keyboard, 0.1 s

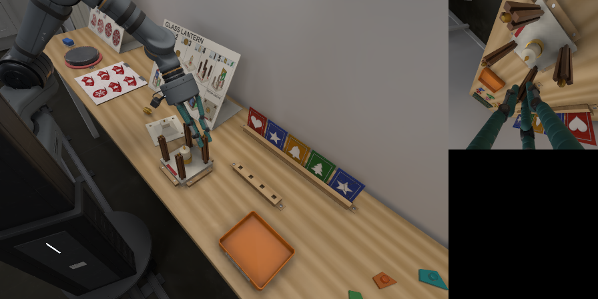R -54 562 522, 39 81 -43, -53 58 62, 21. Base. Camera 1490, 2 76 65, 100 -2 0

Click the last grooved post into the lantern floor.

> f4 s1 x21
